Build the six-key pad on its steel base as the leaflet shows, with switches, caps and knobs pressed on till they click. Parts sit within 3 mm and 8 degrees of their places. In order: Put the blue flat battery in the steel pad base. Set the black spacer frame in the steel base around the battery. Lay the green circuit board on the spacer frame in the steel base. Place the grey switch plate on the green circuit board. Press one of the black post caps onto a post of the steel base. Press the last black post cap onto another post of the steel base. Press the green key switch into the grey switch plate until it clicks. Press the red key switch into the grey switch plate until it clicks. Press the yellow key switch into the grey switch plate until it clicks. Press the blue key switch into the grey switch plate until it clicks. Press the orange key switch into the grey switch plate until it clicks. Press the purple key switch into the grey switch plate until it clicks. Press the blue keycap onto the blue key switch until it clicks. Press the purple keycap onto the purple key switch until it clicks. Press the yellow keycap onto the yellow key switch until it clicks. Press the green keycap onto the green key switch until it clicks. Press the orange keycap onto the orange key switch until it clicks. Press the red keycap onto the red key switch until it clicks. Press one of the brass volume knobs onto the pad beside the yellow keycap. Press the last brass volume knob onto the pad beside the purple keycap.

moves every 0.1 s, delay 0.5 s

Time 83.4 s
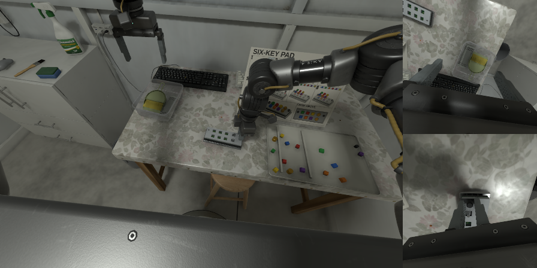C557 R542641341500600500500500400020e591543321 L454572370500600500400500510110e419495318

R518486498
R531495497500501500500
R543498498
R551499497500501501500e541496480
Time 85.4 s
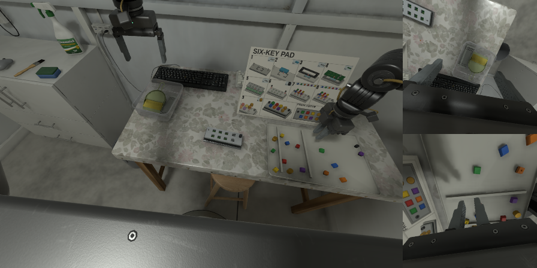C557 R619631336500600500494500400020e639535287 L454572370500600500400500510110e418495318

R553503497500502499500
R548508497
R541514498
R527518498500501499500e498518507
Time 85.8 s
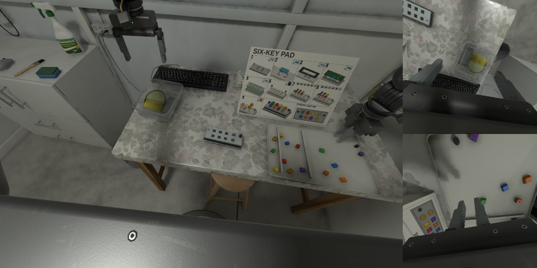C556 R642631335499600500492500400020e645537280 L454571370500600500400500510110e419495318

R513517499e500519504
R503510500e500509502
R500504500e499503501
hold
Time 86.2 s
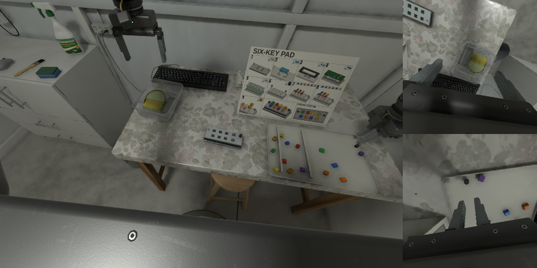C556 R663633334499600500490500400020e645540279 L454571370500600500400500510110e419495318

hold
R500506500501505500500
R501513500501509501500
R501518499500507501500
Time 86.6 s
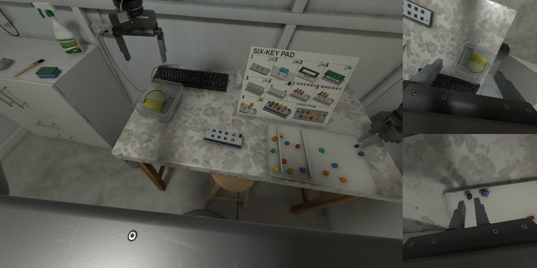C557 R669639333500600500489500401020e644547281 L454572370500600500400500510110e418495318

R500518500500503500500
R500515500
R500509500
hold
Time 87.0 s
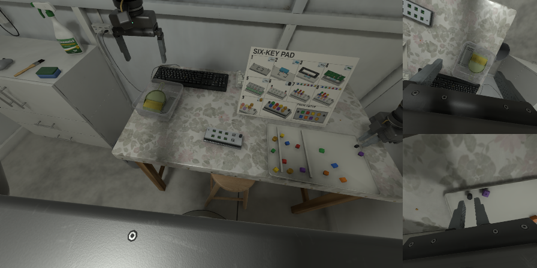C557 R669641333500600500485500401020e645547281 L454572370500600500400500510110e419495318

hold
hold
R500500500500500500480
hold
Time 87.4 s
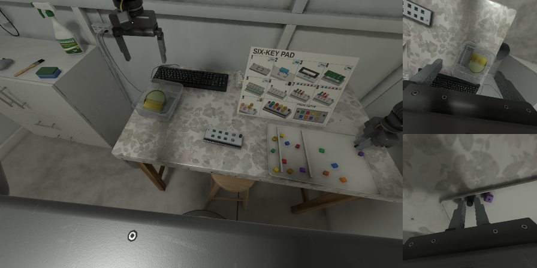C557 R669647333500600500480500402020e644552282 L454572370500600500400500510110e419495318

hold
hold
hold
hold
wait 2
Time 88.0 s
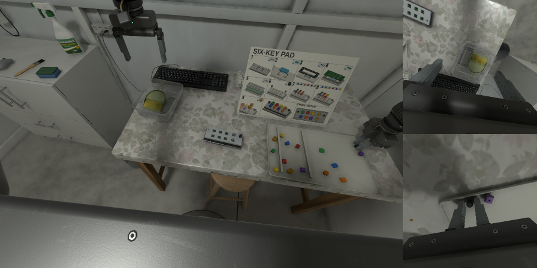C557 R669648333500600500480500402020e644553282 L454572370500600500400500510110e419495318

R500491500
R499481500
R493470501500499500500
R484465501499497500500
R469469503499496500500
R456478505500496500500
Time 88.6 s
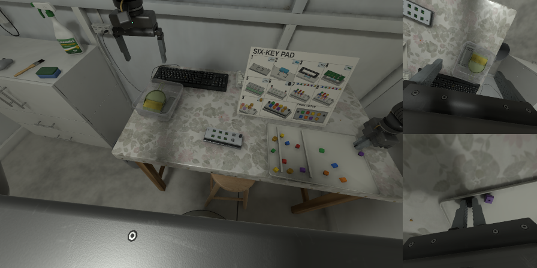C557 R669648333500600500480500402012e644553283 L454572370500600500400500510110e419495318

R448489506500496500500e501489497
R446496506500495500500
R445500505499495500500
R445500506500496501500
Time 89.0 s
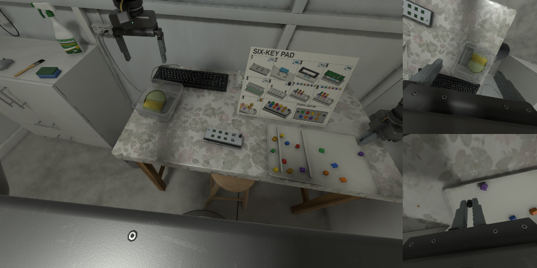C556 R665635334500600500483500401012e645546280 L454572370500600500400500510110e419495318

R444500506500496501500
R444500506500496501500
R445500506500496501500e484498522
R445500506500496500500e481495524
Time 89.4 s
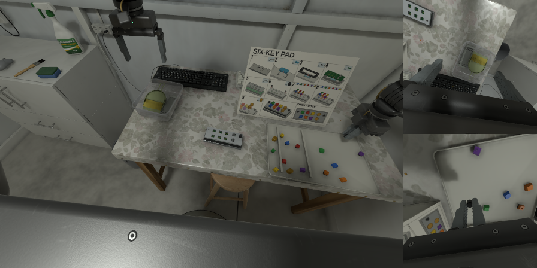C556 R644631336501600500489500401012e646541278 L454572370500600500400500510110e419495318

R446500506500495500500e479492525
R446499506500495500500e475492527
R445499506500496501500e472493528
R445501505499496501500e470497528
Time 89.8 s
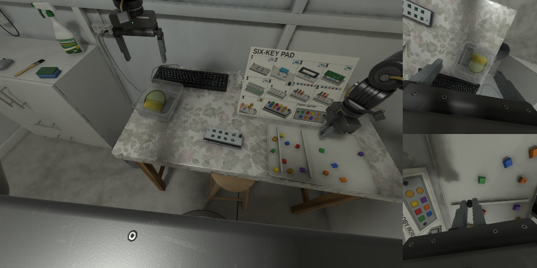C556 R620631338500600500495500400012e642542284 L454572370500600500400500510110e419495318

R445500506500496501500
R445500506500496500500
R445500506500496500500
R445499506500495500500
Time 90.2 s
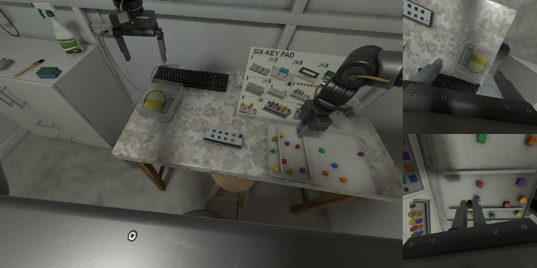C557 R598631341501600501502500400012e633539295 L454572370500600500400500510110e419495318

R446500506500495500500
R446500506500496500500e458498521
R445500506500496501500
R445499506500496500500e451494517
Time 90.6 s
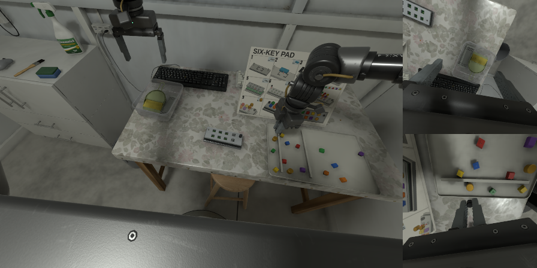C557 R575631343500600500507500400012e620538306 L454572370500600500400500510110e419495318

R446500506500496500500e450491514
R445499506501496500500e447495512
R445500506500496500500e449501509
R447502506500496500500e450504506
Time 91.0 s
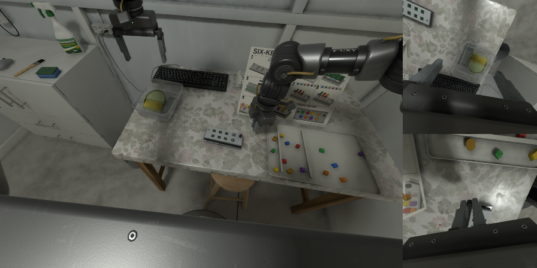C557 R552631346500600500514500401012e602539316 L454572370500600500400500510110e419495318

R451505505500496501500e453505503
R457507504501496501500e458507501
R471511503501497500500e470510500
R485513502
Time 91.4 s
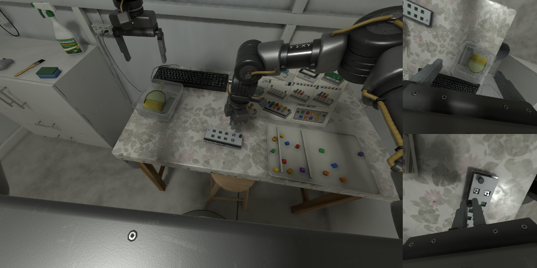C557 R529632348501600500520500402012e581537323 L454572370500600500400500510110e419495318

R495510501
hold
hold
hold
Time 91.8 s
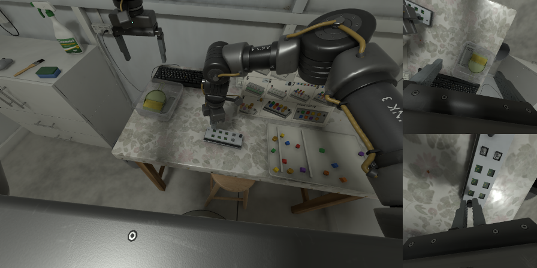C557 R510634350500600500525500403012e561539324 L454571370500600500400500509110e419495318

R500501500
R501504500
R501508500
R501510500
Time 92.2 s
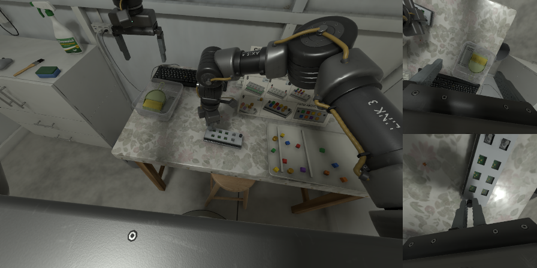C557 R507636350500600500526500403012e556541324 L454571370500600500400500509110e419495318

R500513499
R501516500500500500500
R501514500
R501512500
R501507500
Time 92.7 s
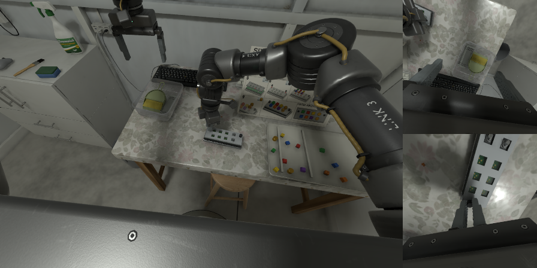C557 R507638350500600500526500403012e556543324 L454571370500600500400500510110e419495318

R501501500
R501500500
R501499500
hold
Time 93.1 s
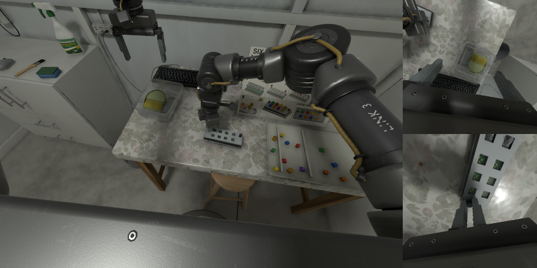C556 R507640351500600501526501403012e556545326 L454571371500600501400500510110e419495319

hold
R501499500500500500510
R501499500500500500503
hold
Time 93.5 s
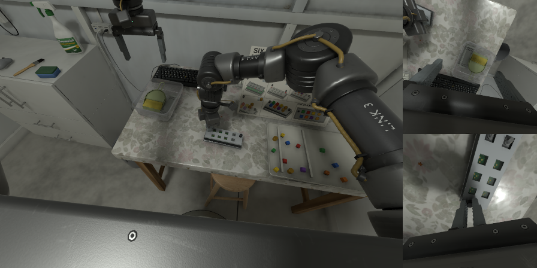C557 R507640350500600500526500403012e556544324 L454571370500600500400500510110e419495318

hold
hold
hold
hold
hold
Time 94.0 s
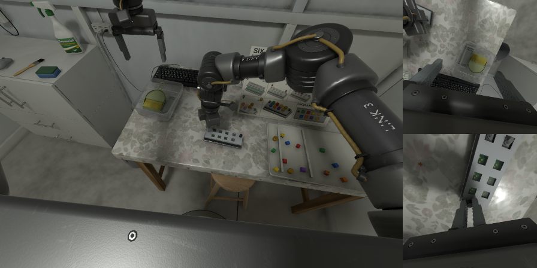C557 R507640350500600500526500403013e557544324 L454571370500600500400500510110e419495318

R500486500
R501473499500499500500
R508474497500498500500
R518486493500496500500
R531494489500494500500
R541497486500491500500
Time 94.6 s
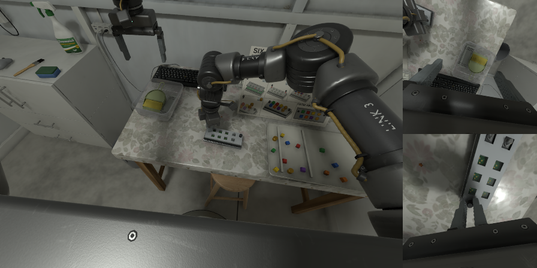C557 R508639350500600500526500403015e557544324 L454571370500600500400500510110e419495318

R548499483499490500500e548489495
R552500481499489500500
R553500481500489500500
R554501480500489500500
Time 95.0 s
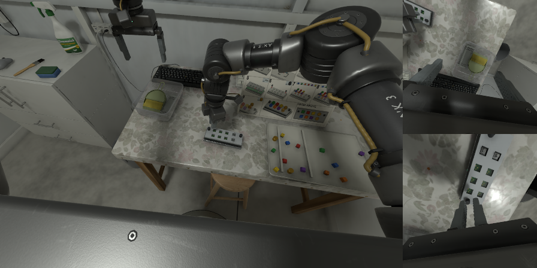C556 R512631349500600500530500405015e562538324 L454571370500600500400500510110e419495318

R554500481500489500500
R553500481499489499500
R553500481499489499500e546494478
R551502481500490500500e543497476
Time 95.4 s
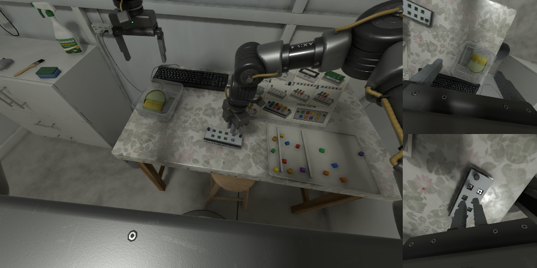C556 R532631342500600500543500410015e581534322 L454571370500600500400500510110e419495318

R548507483500490500500e540500476
R540512486500491500500e534508479
R526515491500493500500e521510487
R514516495500496500500
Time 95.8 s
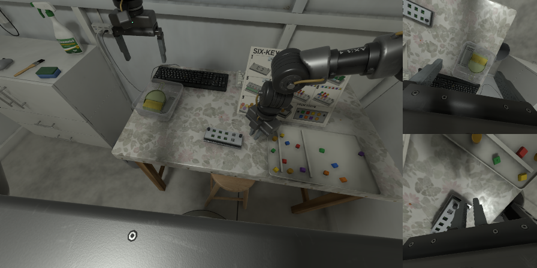C557 R554631334500600500557500418015e602533315 L454571370500600500400500510110e418495318

R505510498500498499500
hold
hold
hold
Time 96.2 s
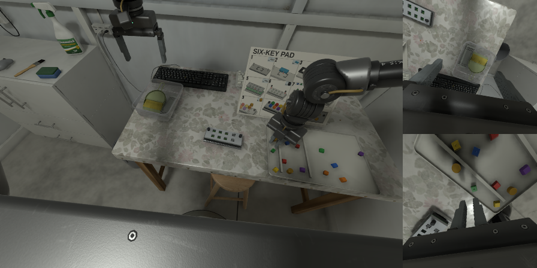C556 R573635327500600500568501426015e619534306 L454572370500600500400500510110e418495319

R500506500500500500495
R500512500
R500515500
R499514500
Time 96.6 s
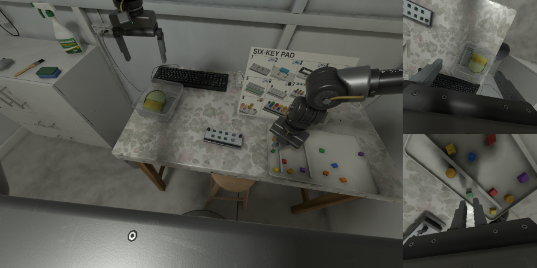C557 R575638326500600500570500429015e622536304 L454572370500600500400500510110e419495318

R499511500499501501500
R500507500
R500503500500500500500
hold
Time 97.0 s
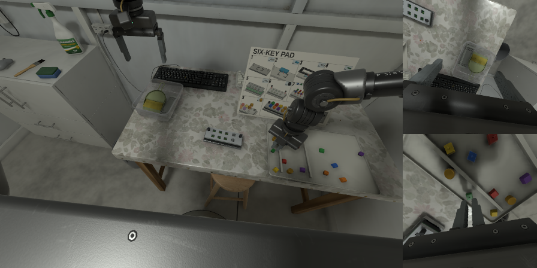C557 R575641326500600500570500429009e622538305 L454572370500600500400500510110e419495318

hold
hold
R500494500
R501487500
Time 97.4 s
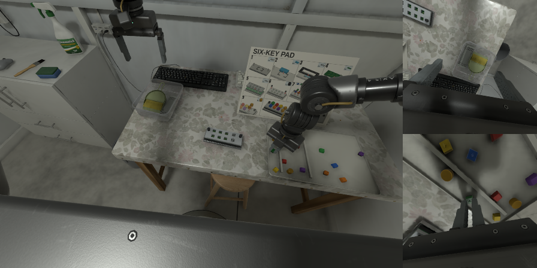C557 R575645326499600499569500428009e622542306 L454572370500600500400500510110e419495318

R500482500
R500481499
R500484500
R500490500
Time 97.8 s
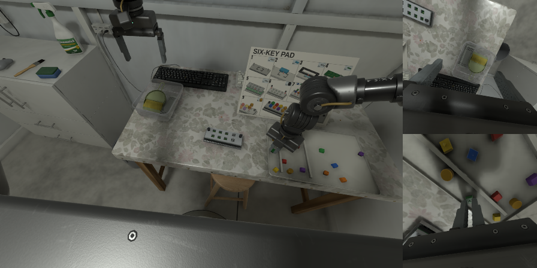C557 R575645326500600499570500428009e621542306 L454572370500600500400500510110e419495318

hold
hold
hold
R500507500
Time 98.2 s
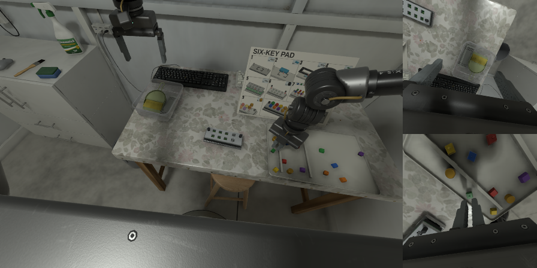C556 R575638326500600500570500428009e622538305 L454572370500600500400500510110e419495318

R500514500
R500519500
R500519499501501500500e498510503
R500514500
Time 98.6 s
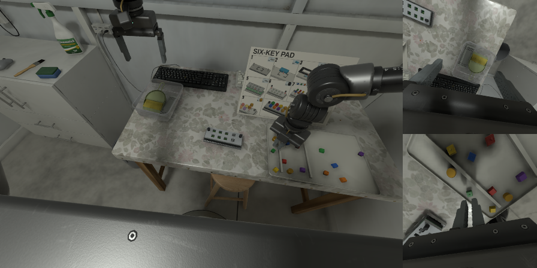C557 R575636326500600500570500428009e623536304 L454572370500600500400500510110e419495318

R500508499500500500500
R500503500
hold
R500500500
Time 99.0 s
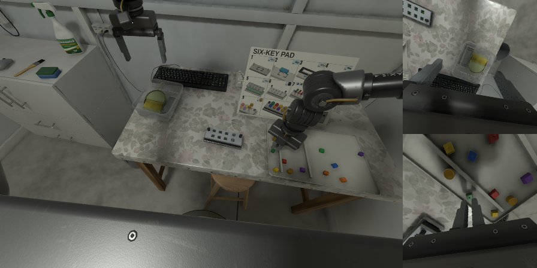C557 R575642326500600499570500428009e622539305 L454572370500600500400500510110e419495318

hold
R500499500
R500494500
R500487500
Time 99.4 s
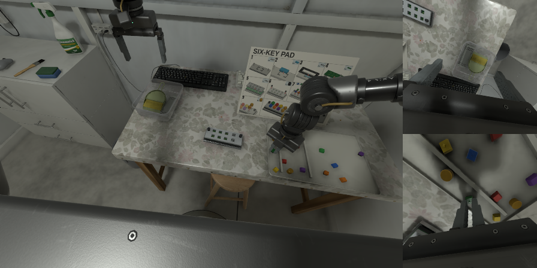C557 R575645326500600500569500428009e621542306 L454572370500600500400500510110e419495318

R500482499
R500480499
R500485500
R500491500
R500496500
hold
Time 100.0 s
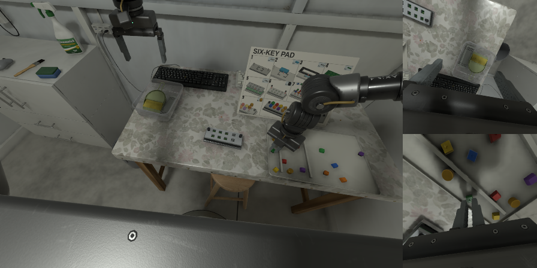C557 R575643326500600500569500428009e622540305 L454572370500600500400500510110e419495318

hold
R500507500
R499514500
R500519500
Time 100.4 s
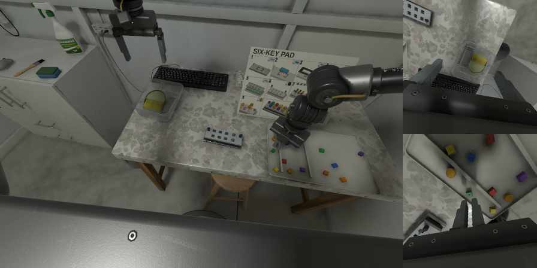C556 R575637326500600500569500428009e623536304 L454572370500600500400500510110e419495318

R500518500
R500514500
R500508500
R500504500
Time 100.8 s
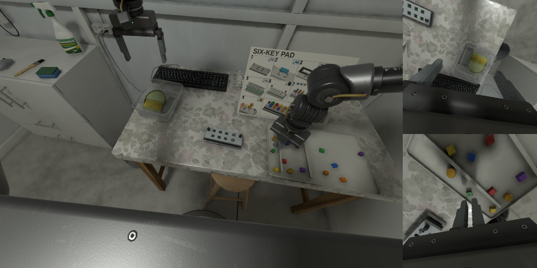C556 R575637326500600500569500428009e623536304 L454572370500600500400500510110e419495318

hold
hold
hold
R500499500500500500491
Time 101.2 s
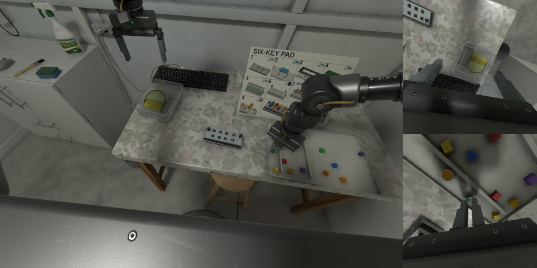C557 R575644326500600500569500428009e622541305 L454572370500600500400500510110e419495318

hold
hold
hold
hold
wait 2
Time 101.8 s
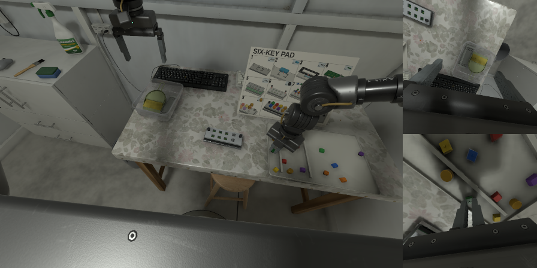C557 R575645326500600500569500428009e622542306 L454572370500600500400500510110e419495318

hold
R500492499
R499482500500499500500
R494471502500496500500e495476500
R487467504500493500500
R473469509500491500500
R462477514500490500500
R454488517500489500500
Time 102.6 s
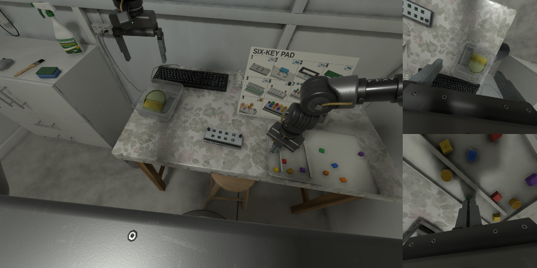C557 R575644326500600500569500428003e622542305 L454572370500600500400500510110e419495318

R451495518500489500500
R450499517500489500500e453498522
R450500518500489500500e450499520
R451500517500489500500e453499516
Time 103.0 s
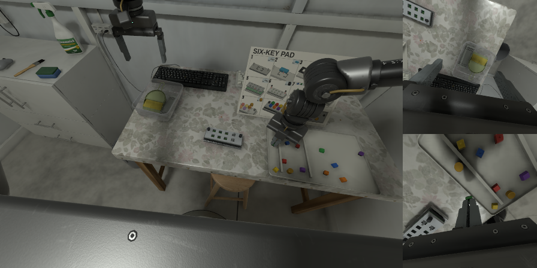C556 R570632328500600500575501434003e618532307 L454571370500600500400500510110e419495319

R450500518500489500500
R451501518501490500500
R452503517501490500500
R456508515501490501500
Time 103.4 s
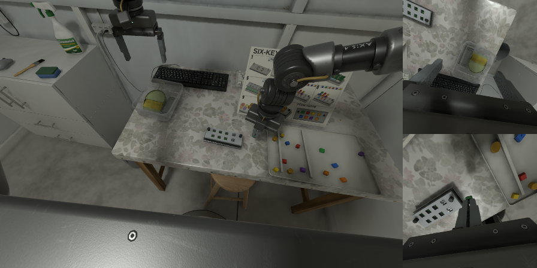C557 R550628335500600500585500447003e600530316 L454572370500600500400500510110e419495318

R463513513500491501500
R477516509500494500500
R489515505501496500500
R497510501
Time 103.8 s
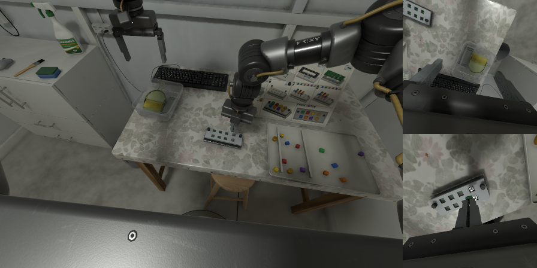C557 R529629343500600500592499461003e579531322 L454572370500600500400500510110e419495318

hold
hold
hold
R499502500499500500500
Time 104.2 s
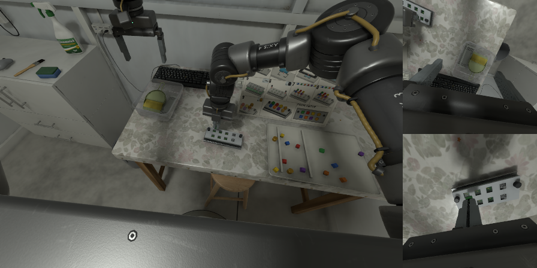C557 R514633348500600499596500472003e563535324 L454572370500600500400500510110e419495318

R499505500
R500508499
R500509499500499500500
R500512499
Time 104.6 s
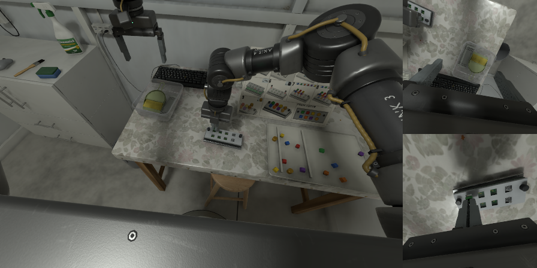C556 R513636348500600500597500474003e562537324 L454572370500600500400500510110e419495318

R500516499
R500515500
R500511500
R500505500
